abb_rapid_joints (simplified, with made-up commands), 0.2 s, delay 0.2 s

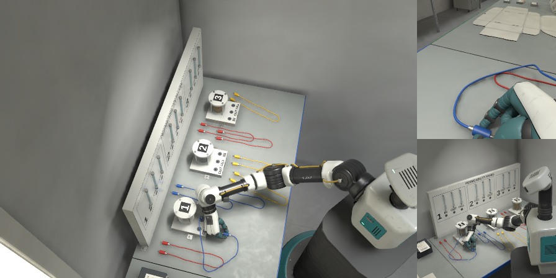R joints 25 42 65 86 -94 -43, 426 -394 14, -35 41 -84, 76 65 0, 2, tips 18 34 124, 16 58 125, 6 45 62, -10 43 56, -22 42 51. Torso joints 312. Base. Camera 829 49 1762, -31 -43 -85, -80 61 -1
MoveAbsJ [25.4,42.4,65.4,86.3,-93.7,-42.8], v10, fine, tool0;
g_MoveTo 2.3;
Set_thumb [17.6,34.2,124.3];
Set_index [15.9,58.0,125.2];
Set_middle [6.2,45.0,62.3];
Set_ring [-10.1,42.7,55.9];
Set_little [-21.9,41.8,50.6];
Set_torso [311.8];
Set_base [0.0,0.0,0.0];

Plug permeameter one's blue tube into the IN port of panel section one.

MoveAbsJ [25.3,42.4,65.3,86.2,-93.6,-42.8], v10, fine, tool0;
g_MoveTo 0.4;
Set_thumb [18.7,60.4,113.2];
Set_index [20.9,32.8,113.3];
Set_middle [6.2,45.1,62.3];
Set_ring [-10.3,42.9,55.6];
Set_little [-21.5,41.8,50.6];
Set_base [-0.1,-0.1,0.0];
